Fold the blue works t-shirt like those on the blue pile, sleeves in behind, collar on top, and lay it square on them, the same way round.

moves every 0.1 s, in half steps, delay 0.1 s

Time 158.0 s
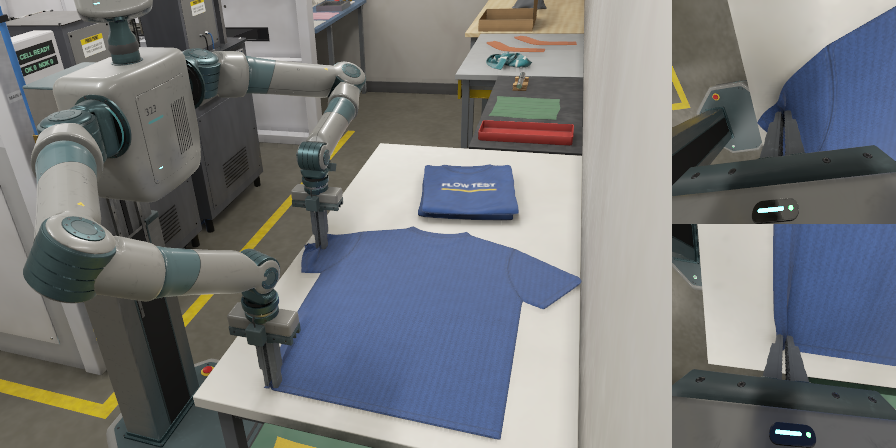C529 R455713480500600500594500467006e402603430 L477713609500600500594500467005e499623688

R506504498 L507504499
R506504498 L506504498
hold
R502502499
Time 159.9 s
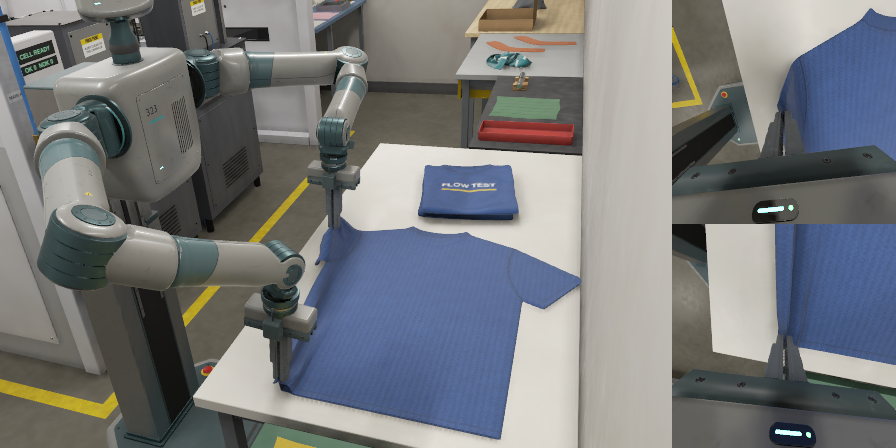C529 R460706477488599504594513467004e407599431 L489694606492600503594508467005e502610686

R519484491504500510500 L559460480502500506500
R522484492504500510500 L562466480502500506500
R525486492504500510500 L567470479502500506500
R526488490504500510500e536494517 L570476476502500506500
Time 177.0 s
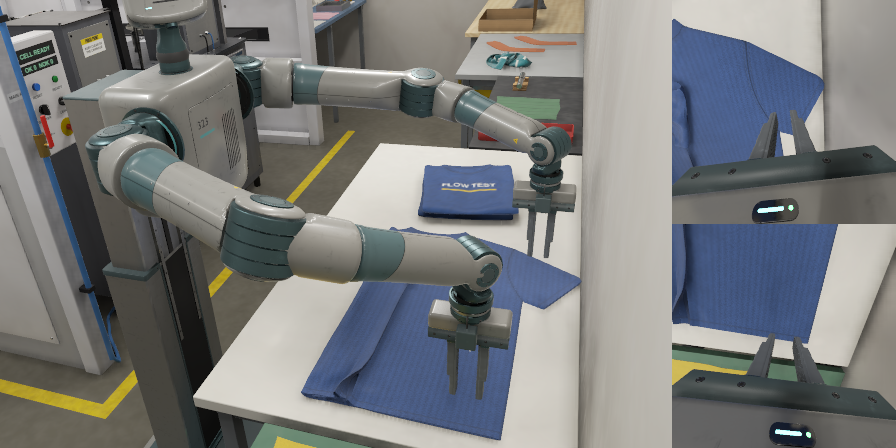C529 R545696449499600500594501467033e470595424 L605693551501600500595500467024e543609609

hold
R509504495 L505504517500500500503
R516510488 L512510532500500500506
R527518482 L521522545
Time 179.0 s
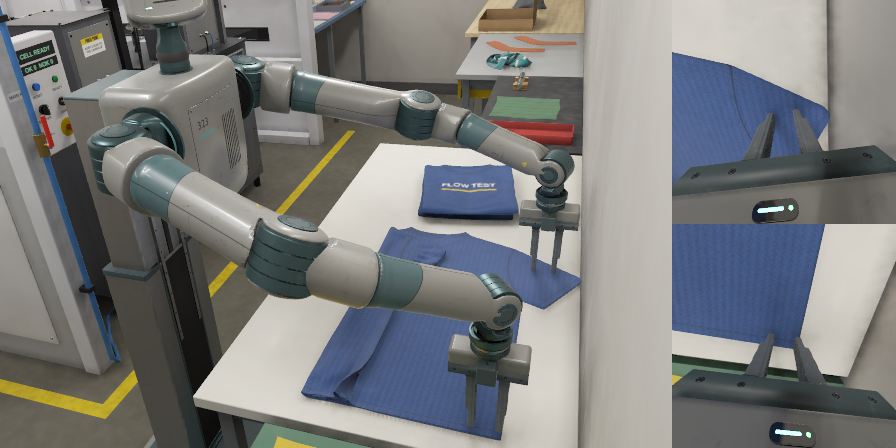C529 R553711444500600500594500467036e476608431 L613711562500600500595500467035e541621602

R497506500 L494506502
R498508501 L494506502
R498508501 L494506502
R498508501 L494506502
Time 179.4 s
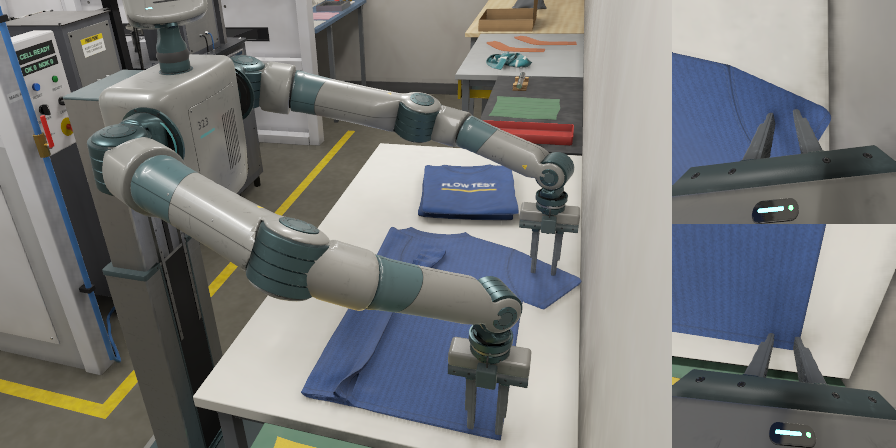C529 R553713444500600500594500467036e476609431 L613713562500600500595500467035e540622601

R497508503500500500497 L494506502
R497508503500500500509 L494508502
R498498501 L494496502
hold
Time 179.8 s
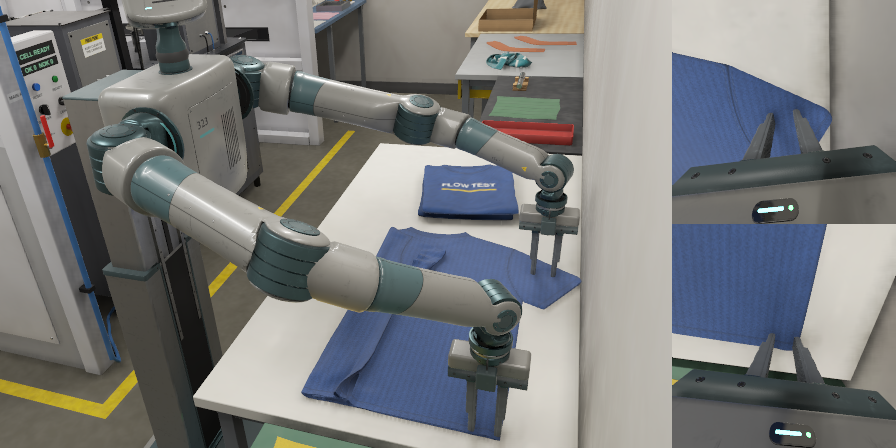C529 R553713444500600500594500467035e476610432 L613714562500600500595500467035e540622600

R498498501
hold
hold
L494498502
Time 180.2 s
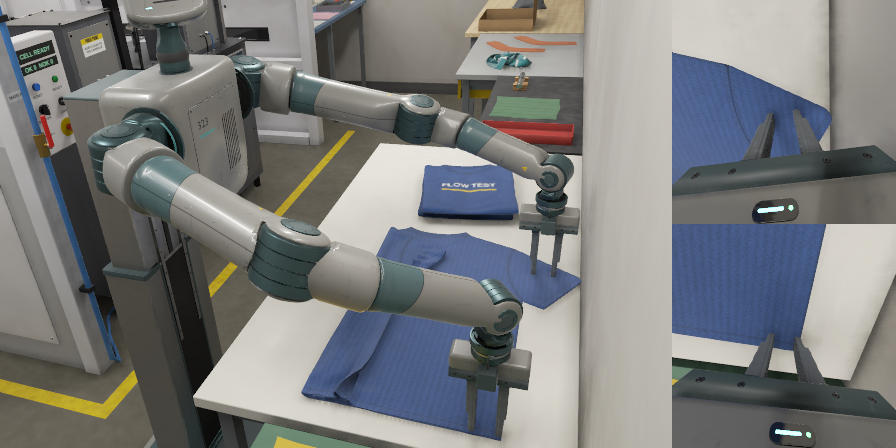C529 R553713444500600500594500467035e476609431 L613713562500600500595500467035e540622601

hold
R496500501 L494500502
R496502501 L494500502
L494502502
R498504501500500500491 L494502502500500500493
R497504503 L491502502
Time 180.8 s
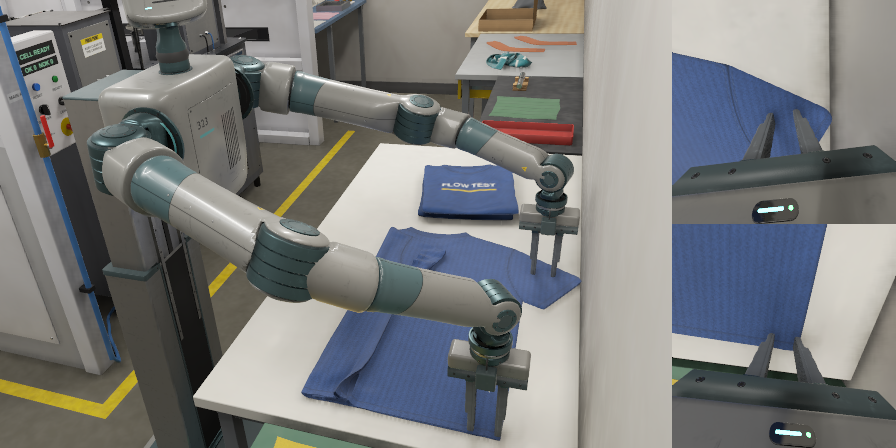C529 R553713444500600500594500467034e476609431 L613713562500600500595500467034e540622600

R494504502500500500496 L488502505500500500494
R490504504 L487502506
R488504505500500500493 L487504506500500500494
R488504505 L487504506
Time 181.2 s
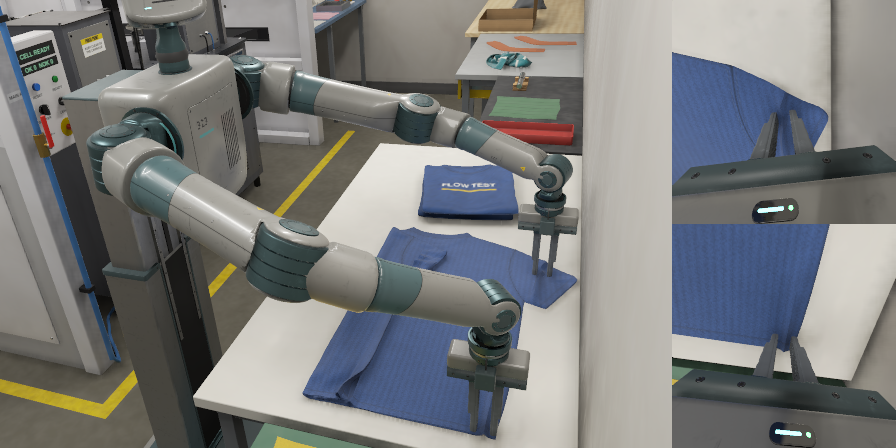C529 R552713444500600500594500467016e476609431 L612713562500600500595500467017e541622603

R490504504500500500494 L487504506498500501494
R490504504 L486502505
R488506505500500500497 L486504505500500500497
R488504505 L486504505
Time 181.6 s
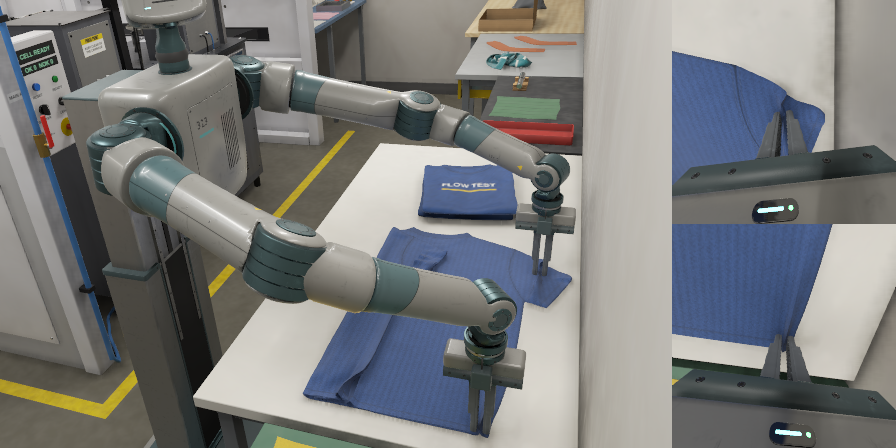C529 R550713445500600500594500467006e475609430 L611713562500600500594500467006e541621607

R488504505 L487504506500500500495
R490504504 L488504505
R491504502 L490504504
hold
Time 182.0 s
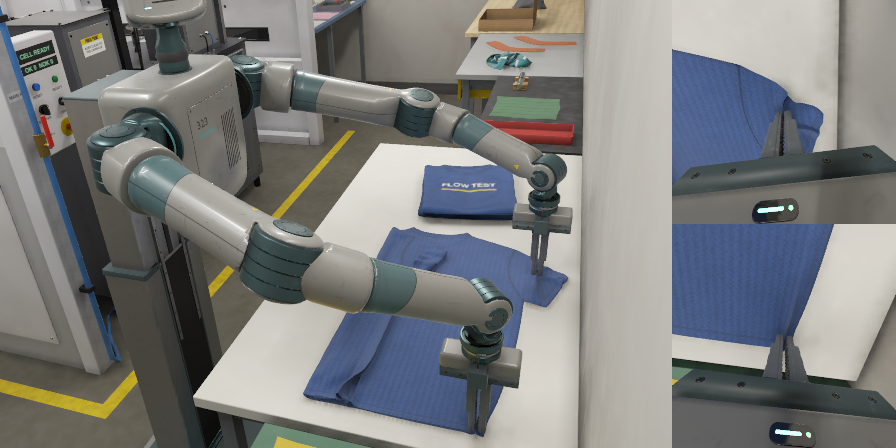C529 R549713445500600500594500467006e474608429 L610713563501600500594499467004e541621610

L493504504
hold
R496504501
hold
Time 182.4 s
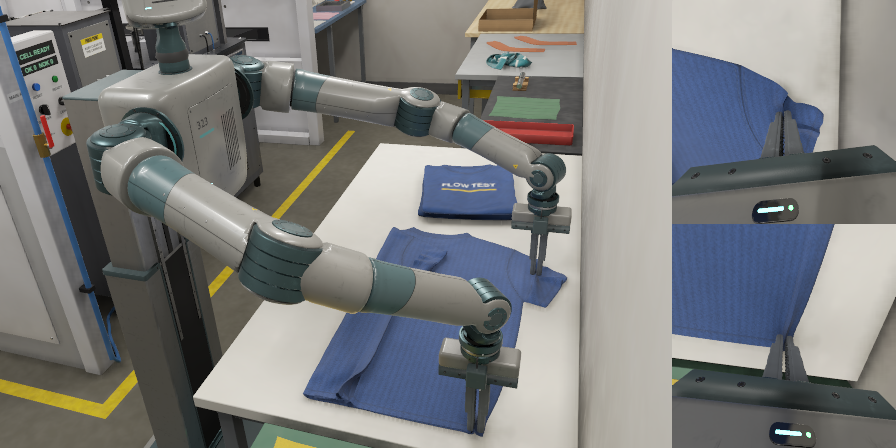C529 R549713445500600500594500467006e474608429 L609713563501600500594499467004e542621610

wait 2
R494496500499500496500 L494484505499500498500
R493486501498498491500 L490464506499500496500
R489478502498500489500 L487444509496500493500
R486470505497500487500 L478436508496500493500
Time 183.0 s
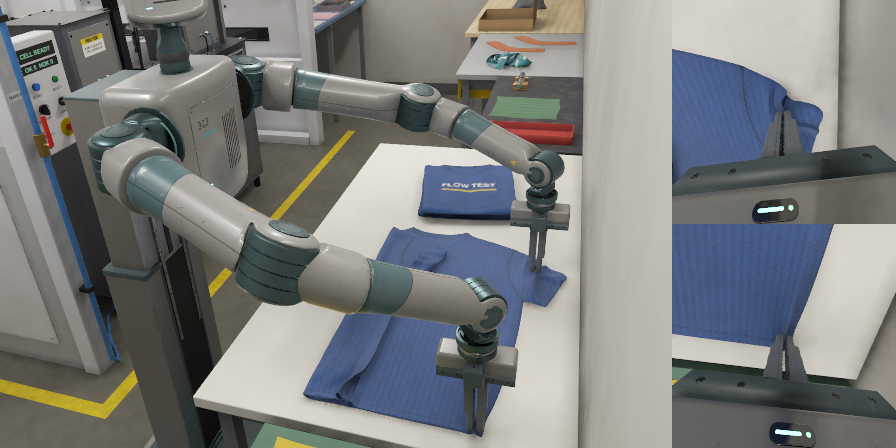C529 R549712445504600499595496468005e471606426 L608709564503600499594497467004e542618617

R483470505497500487500 L471436512496500493500
R481470506495500488500 L465442515496500493500
R477474507495500488500 L459446517496500493500
R474476510496500490500 L455452518496500493500
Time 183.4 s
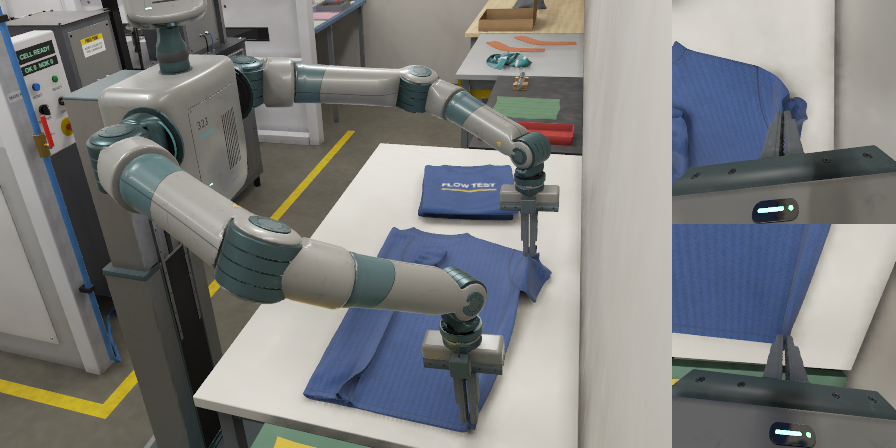C529 R545707446511599496594488468005e466601421 L603699566508600497594491468004e543610630

R471478509497500487500 L449454521498500491500
R468480509497500487500 L443458523498500491500
R465480509497500487500 L439462524496500493500
R465482512496500490500 L435468525496500493500
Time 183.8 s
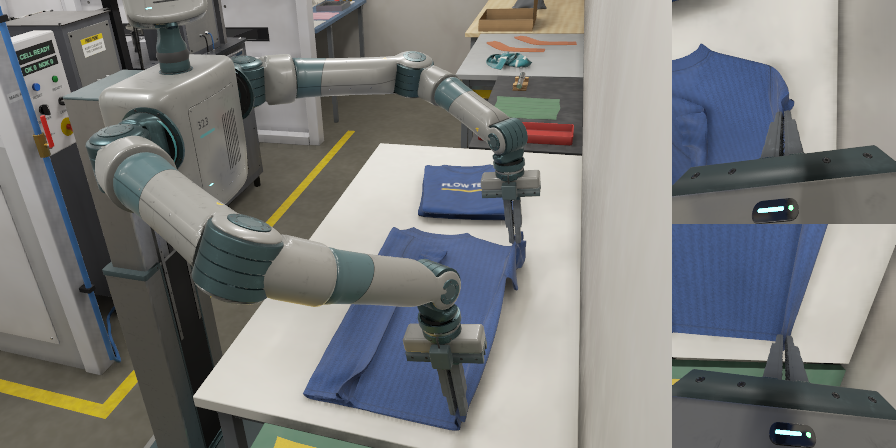C529 R540704447519598494593480468005e460598416 L594692569514599495593485468003e541605643

R461486513496500490500 L432474525496500493500
R462490514495500488500 L430478524496500493500
R461492513495500488500e471494482 L429486525496500493500
R461494513495500488500e477498486 L427490526498500491500
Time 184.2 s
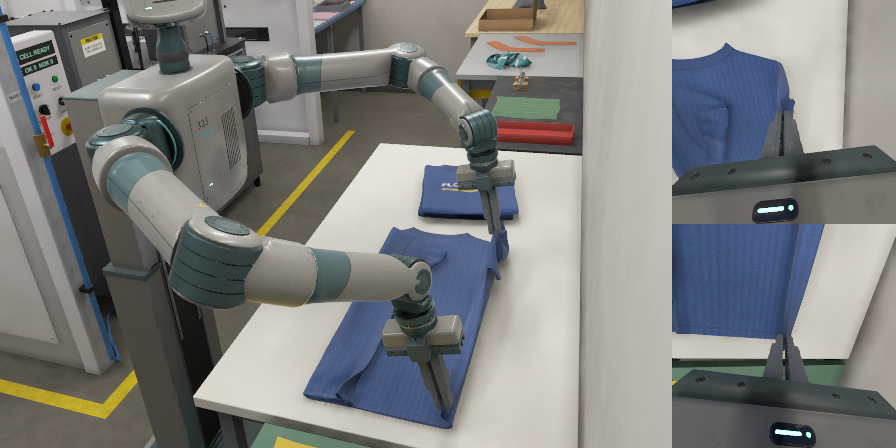C529 R534702450526596491591473469005e454597412 L582688573519598493593480468003e537603655

R461496513495500488500e474502483 L427498526498500491500
R459500514497500487500e474508483 L427502526498500491500
R461504513497500487500 L429510525496500493500
R464504513495500488500 L432514525496500493500e482508534
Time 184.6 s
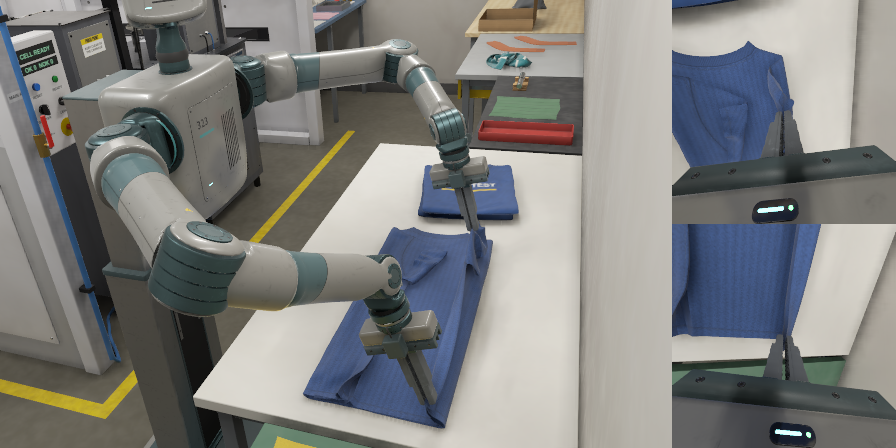C529 R527702452533594489588465469005e449598409 L570688578525596492591474469003e533603664

R464506513495500488500 L435518523496500493500
R467508513495500488500 L439522521496500493500
R467512511495500488500 L443530520498500491500
R471514509495500488500 L449532518498500491500
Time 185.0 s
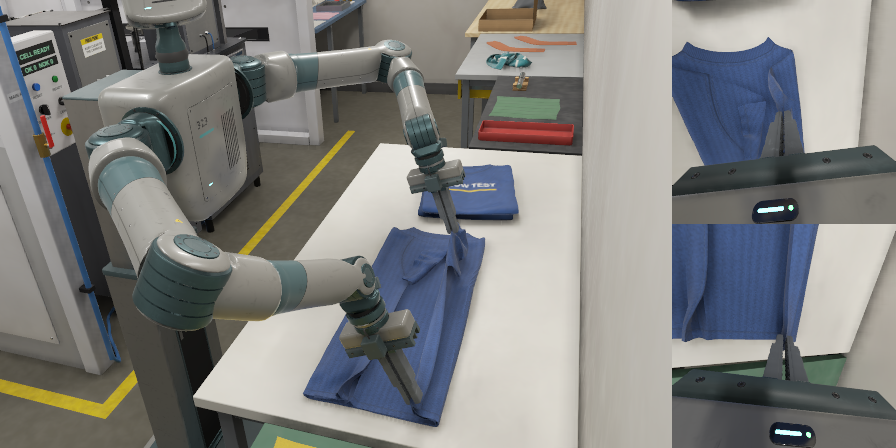C529 R522703454540591486586458471005e445601407 L559692581530595490590469469003e530606670

R475516508497500487500 L452538515498500491500
R478516508497500487500 L459540514495500491500
R481518506497500487500 L465544512495502491500
R486518505495500488500 L472546511496502490500
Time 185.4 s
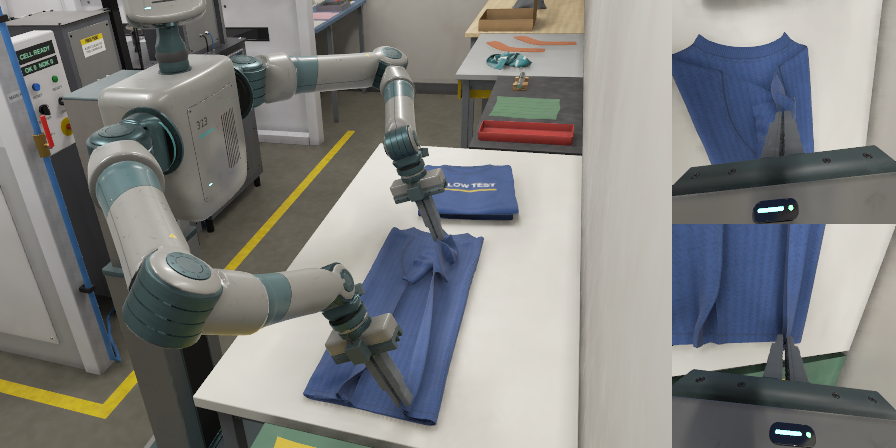C529 R518706455547587484582451472005e441607406 L552699584535593488588463470003e527612674

R488520505495500488500 L480548507498500491500
R493518504495500488500 L487546503498500491500
R496512501 L491532502498500494500e497520497
R496506501499500496500
